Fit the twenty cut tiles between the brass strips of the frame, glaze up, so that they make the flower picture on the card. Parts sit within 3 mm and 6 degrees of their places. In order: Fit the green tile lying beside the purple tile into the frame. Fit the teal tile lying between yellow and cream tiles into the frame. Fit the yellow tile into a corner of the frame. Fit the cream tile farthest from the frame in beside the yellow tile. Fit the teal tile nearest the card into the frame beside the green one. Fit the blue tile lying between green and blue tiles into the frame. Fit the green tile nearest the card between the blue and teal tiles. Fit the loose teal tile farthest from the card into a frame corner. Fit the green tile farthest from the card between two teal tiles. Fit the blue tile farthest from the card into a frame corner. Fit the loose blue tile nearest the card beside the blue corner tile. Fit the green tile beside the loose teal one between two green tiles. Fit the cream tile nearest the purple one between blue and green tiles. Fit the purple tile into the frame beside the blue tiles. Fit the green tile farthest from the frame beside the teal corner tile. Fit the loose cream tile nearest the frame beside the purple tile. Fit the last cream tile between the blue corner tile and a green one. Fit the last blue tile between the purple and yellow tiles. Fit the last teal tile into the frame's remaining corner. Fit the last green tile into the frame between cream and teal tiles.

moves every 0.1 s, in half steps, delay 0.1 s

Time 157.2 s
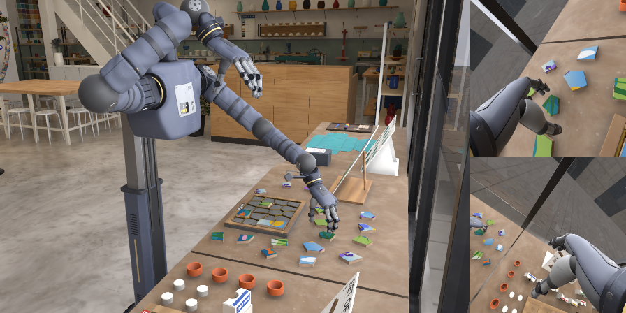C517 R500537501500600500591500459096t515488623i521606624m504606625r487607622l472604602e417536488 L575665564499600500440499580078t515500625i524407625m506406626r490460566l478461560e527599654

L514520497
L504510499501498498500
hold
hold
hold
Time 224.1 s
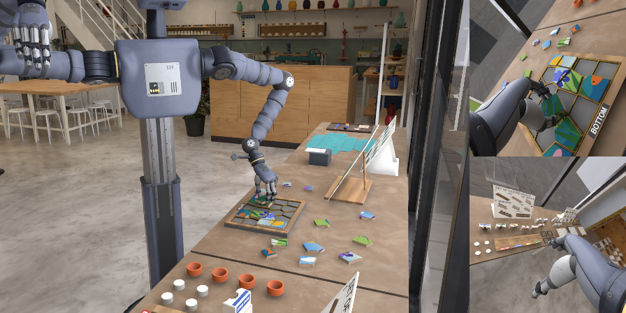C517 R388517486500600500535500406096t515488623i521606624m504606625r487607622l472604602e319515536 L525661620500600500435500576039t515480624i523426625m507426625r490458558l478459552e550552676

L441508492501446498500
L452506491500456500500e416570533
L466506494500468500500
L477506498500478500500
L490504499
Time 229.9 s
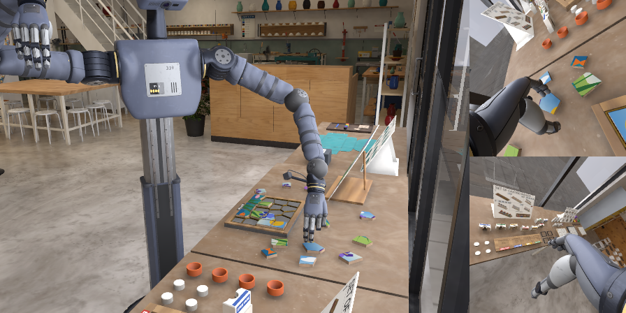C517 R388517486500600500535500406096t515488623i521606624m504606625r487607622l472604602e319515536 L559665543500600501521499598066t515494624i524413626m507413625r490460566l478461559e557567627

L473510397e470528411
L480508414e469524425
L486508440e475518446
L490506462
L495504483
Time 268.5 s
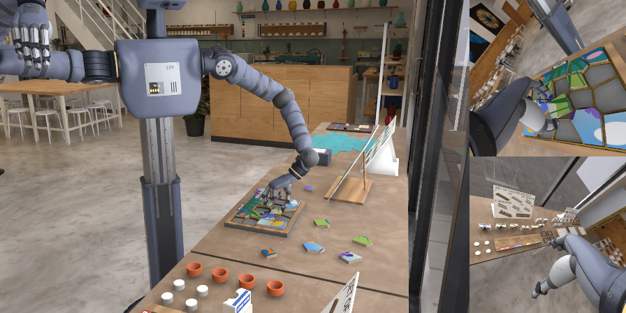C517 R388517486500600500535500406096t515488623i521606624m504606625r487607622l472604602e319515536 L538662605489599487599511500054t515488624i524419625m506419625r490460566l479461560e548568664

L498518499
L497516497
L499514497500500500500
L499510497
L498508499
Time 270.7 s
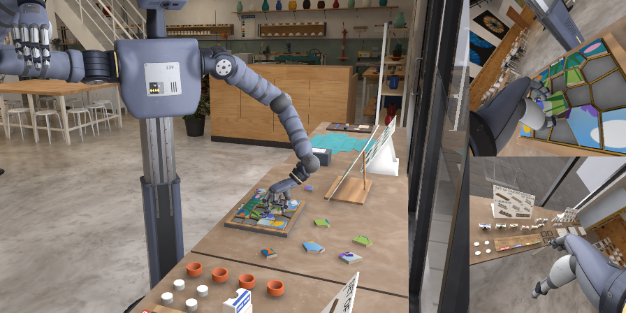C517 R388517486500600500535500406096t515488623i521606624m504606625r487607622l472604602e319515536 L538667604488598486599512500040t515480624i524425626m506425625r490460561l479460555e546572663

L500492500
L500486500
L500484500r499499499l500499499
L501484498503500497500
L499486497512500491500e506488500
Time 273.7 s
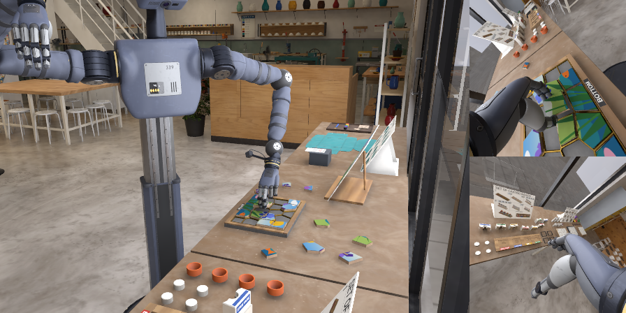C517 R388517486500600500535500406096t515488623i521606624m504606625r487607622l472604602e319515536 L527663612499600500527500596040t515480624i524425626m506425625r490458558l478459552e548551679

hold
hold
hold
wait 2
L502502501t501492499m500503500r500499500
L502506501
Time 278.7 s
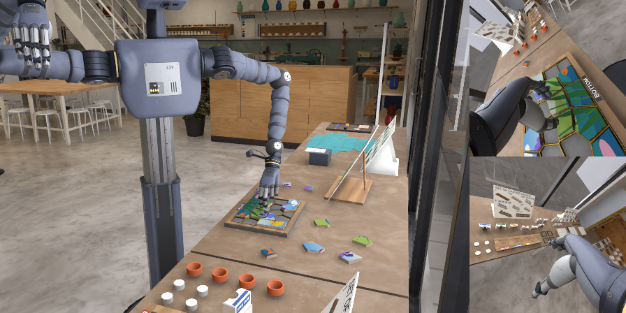C517 R388517486500600500535500406096t515488623i521606624m504606625r487607622l472604602e319515536 L526663614500600501527499596050t515485625i524421626m506420626r490460566l479461560e547550680

hold
hold
hold
hold
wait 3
L503500514
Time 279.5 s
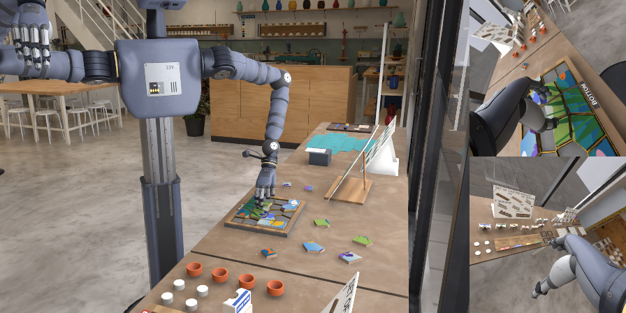C517 R388517486500600500535500406096t515488623i521606624m504606625r487607622l472604602e319515536 L524663613500600500527499596050t515485625i524421626m506420626r490460566l479461560e547551680

L509498529
L510500538
L509506535
L505518521
L502524505
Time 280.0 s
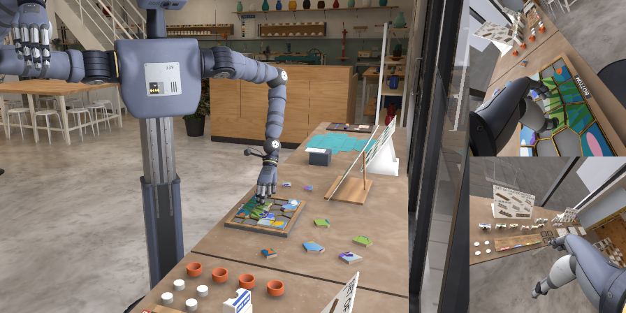C517 R388517486500600500535500406096t515488623i521606624m504606625r487607622l472604602e319515536 L526663619500600500527500596050t515485625i524421626m506420626r490460566l479461560e543549685

L501518498
hold
L501504503500500500500i500499500m500499500
hold
hold
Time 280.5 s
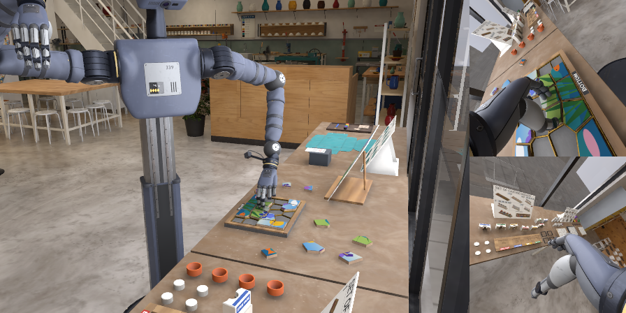C517 R388517486500600500535500406096t515488623i521606624m504606625r487607622l472604602e319515536 L526666620500600500527500596049t515486625i524422626m506422625r490460566l479461560e542552686

L503490497500506500500t500504500i500495500m500495500
L510478491500516500500t500514499i500486499m500486499
L516480478500534500500t500512500i500488500m500489500
L522490470500548500500t500507500i500494500m500494500e557482429
L530502464500558500500e547500430
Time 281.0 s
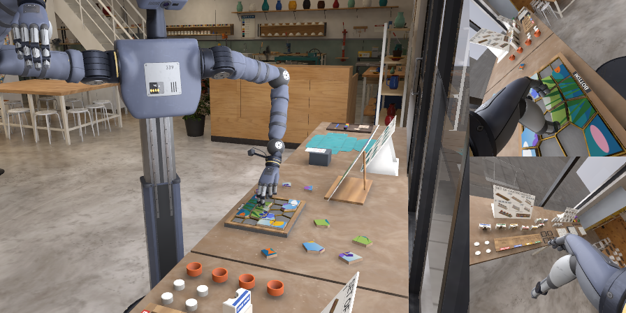C517 R388517486500600500535500406096t515488623i521606624m504606625r487607622l472604602e319515536 L528663617500600499544500590073t515497624i524409625m506409625r490460566l479461560e551547676

L535508468500564500500e532514439
L536504488502566501500
L534496512502566501500
L531484545500560500500
L527474573500552500500
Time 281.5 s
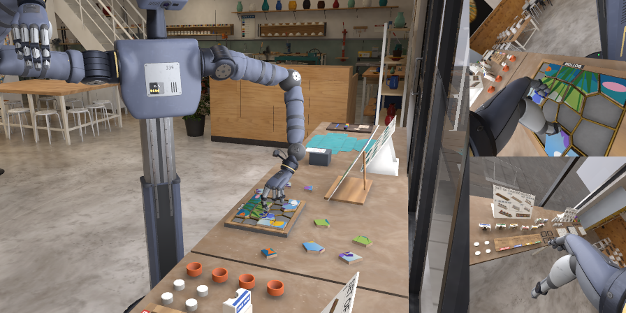C517 R388517486500600500535500406096t515488623i521606624m504606625r487607622l472604602e319515536 L537663614500600500587500549073t515497625i524409626m506409625r490460566l479461560e557548666

L520468592500544500500
L517466600500538500500
L516472597502540501500
L519480590502544501500
L521486584500550500500
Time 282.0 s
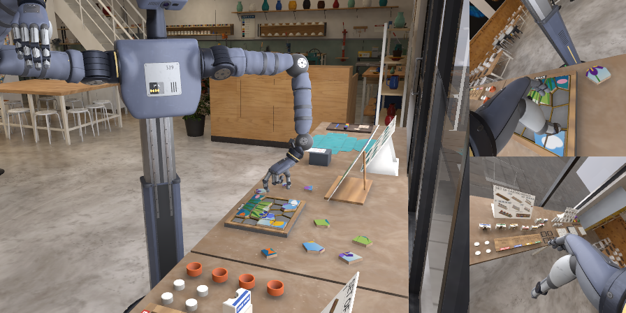C517 R388517486500600500535500406096t515488623i521606624m504606625r487607622l472604602e319515536 L543655639500600500599500510073t515497625i524409626m506409625r490460566l479461560e563531656

L520492580500556500500
L519500573502560501500e501500504
L519504564502560501500e498506512
L519508560500562500500e498508512
L520512556500564500500
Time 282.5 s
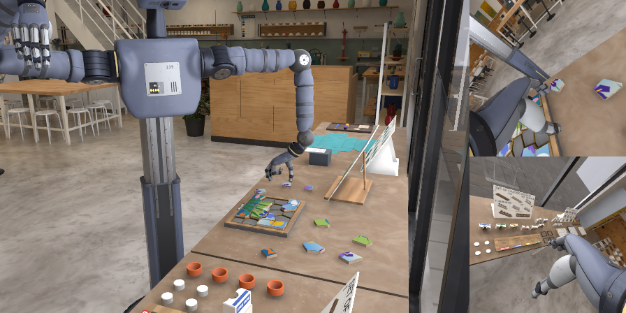C517 R388517486500600500535500406096t515488623i521606624m504606625r487607622l472604602e319515536 L548654658500600500593500463073t515497625i524409626m506409625r490460566l479461560e563529656

L520514552501564498500
L518516549501564498500
L517518547501564498500
L519520547501564498500
L519522547501562498500
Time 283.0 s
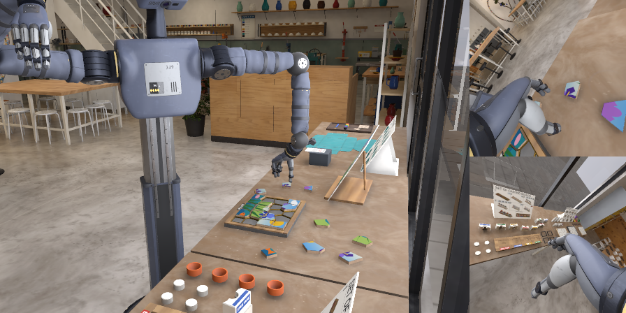C517 R388517486500600500535500406096t515488623i521606624m504606625r487607622l472604602e319515536 L554659673500600500550500413073t515497625i524409626m506409625r490460566l479461560e561534660

L518524545501560498500
L514524539501554498500
L512524532501544498500
L508524520500528500500
L505522510500516500500
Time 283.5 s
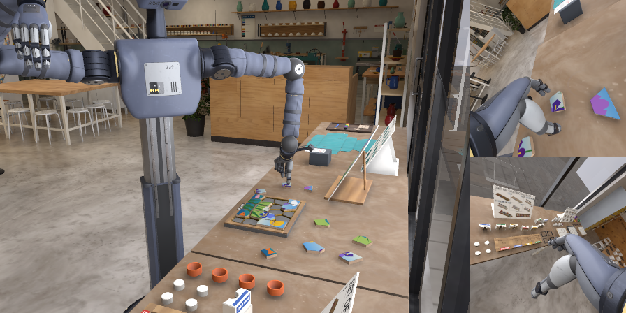C517 R388517486500600500535500406096t515488623i521606624m504606625r487607622l472604602e319515536 L558665684500600500503500400073t515497625i524409626m506409625r490460566l479461560e558540667

L501512504
hold
hold
L504504508500502500500
L506508513500504500500
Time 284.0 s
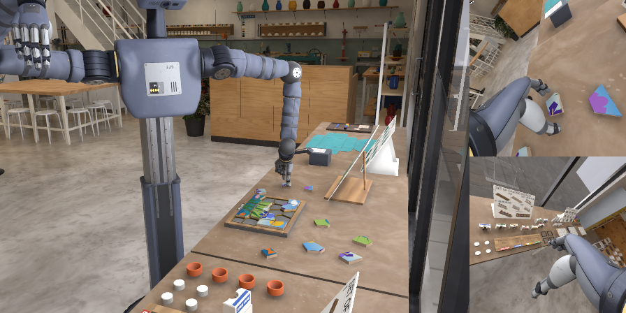C517 R388517486500600500535500406096t515488623i521606624m504606625r487607622l472604602e319515536 L558667685500600500498500400073t515497625i524409626m506409625r490460566l479461560e557542669

L505516510
L503522503
L500520500
L500512500
hold
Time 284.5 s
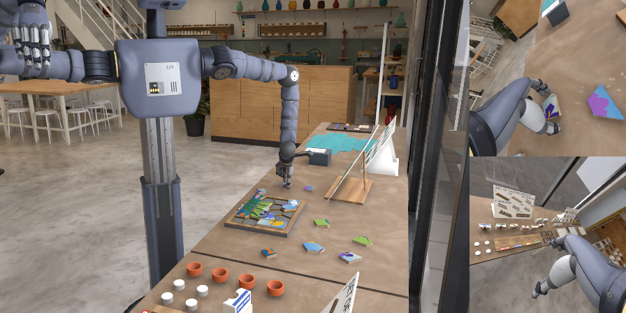C517 R388517486500600500535500406096t515488623i521606624m504606625r487607622l472604602e319515536 L559672687500600500497500400073t515497625i524409626m506409625r490460566l479461560e554546672

hold
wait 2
Lt500492500i500508500m500509500
Lt500489500i500511500m500512500
Lt500489500i500511500m500512500
Lt500490500i500511500m500511500
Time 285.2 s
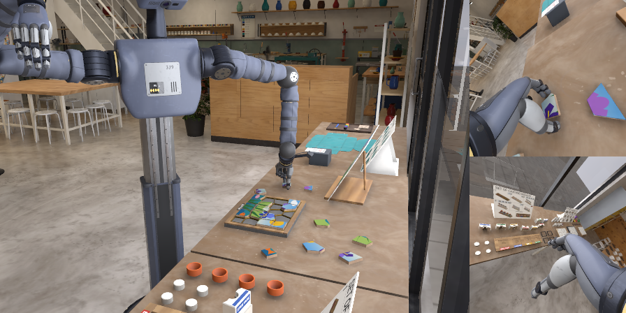C517 R388517486500600500535500406096t515488623i521606624m504606625r487607622l472604602e319515536 L559672687500600500497500400059t515491625i524416626m506417625r490460566l479461560e554547672

Lt500491500i500505500m500505500
Lt500502500i500501500m500499500
Lt501497499i499502499m500500499r500500499l500500499
Lt501495499i499504499m500502499r500500497l500500497
Lt501494499l501500497
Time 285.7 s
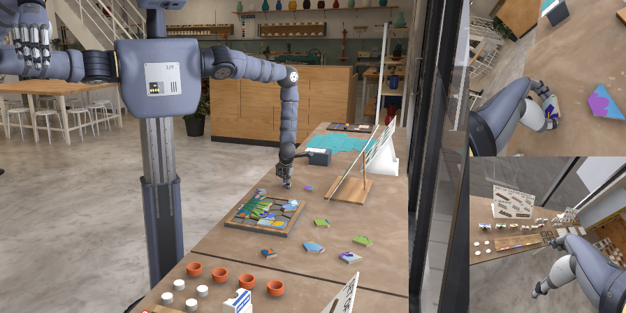C517 R388517486500600500535500406096t515488623i521606624m504606625r487607622l472604602e319515536 L559672687500600500497500400046t515485624i524422625m506425625r490460565l479461558e554547672

Lt501493500i500505500m500504500r500500497
Lr500500497l501499497
Li500506500
Lt501493499r500500497l500500498
L499492497500498500500r500499497l500499498
L498474495500494500500
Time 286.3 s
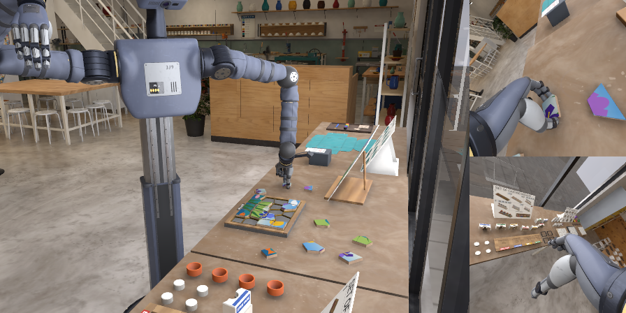C517 R388517486500600500535500406096t515488623i521606624m504606625r487607622l472604602e319515536 L559672687500600500497500400045t515485625i524423626m507426625r490460560l479461554e554546671

L497460486500484500500
L492454474500468500500
L488456462500454500500r499499499l500499499
L486464455500446500500
L485472452500440500500
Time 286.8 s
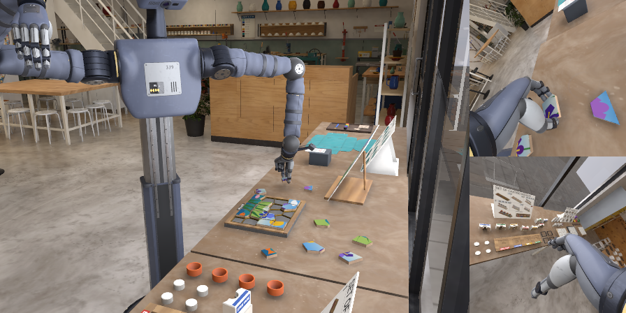C517 R388517486500600500535500406096t515488623i521606624m504606625r487607622l472604602e319515536 L557662681500600500519500402045t515485624i524423626m507426625r490459558l479459553e560537664

L485478452499438502500
L485482452499438502500
L486484450498438499500
L487486448498438499500
L486490450499438502500
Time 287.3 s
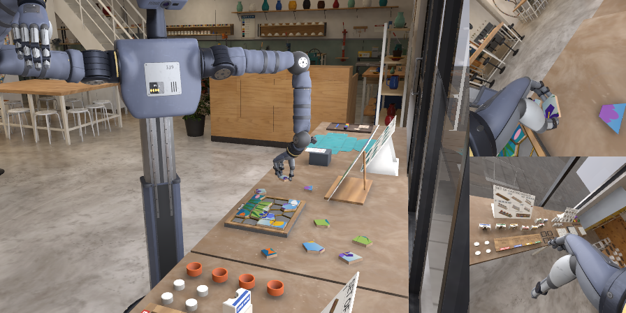C517 R388517486500600500535500406096t515488623i521606624m504606625r487607622l472604602e319515536 L553656669501600500569500428045t515485624i524423626m507426625r490458558l478458552e563531657

L486492450499438502500
L484494450497438501500
L485496452498440499500
L485500452500440500500
L483502452500438500500
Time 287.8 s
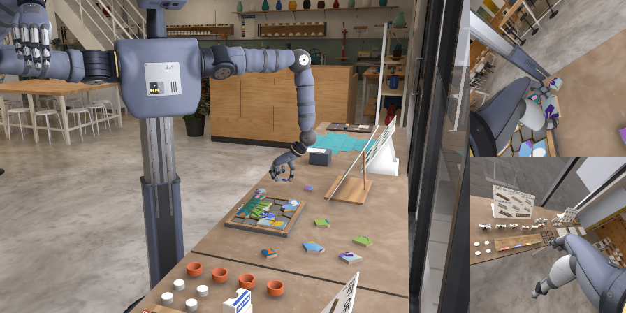C517 R388517486500600500535500406096t515488623i521606624m504606625r487607622l472604602e319515536 L549654654501600500599500483045t515485624i524423626m507426625r490458558l478458552e563529656

L483502452498438499500
L485504452498438499500
L485506452497438501500
L483508452497440501500
L485508452500440500500
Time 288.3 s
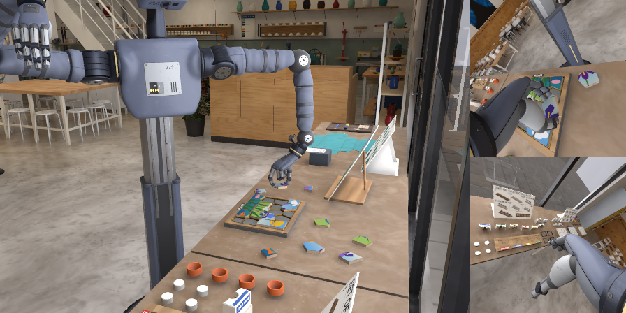C517 R388517486500600500535500406096t515488623i521606624m504606625r487607622l472604602e319515536 L545655641500600500592500540045t515485624i524423626m507426625r490458558l478458552e563530657

L485510452500438500500
L483512452498438499500
L484516450498440499500
L485516452500442500500
L488516457500446500500
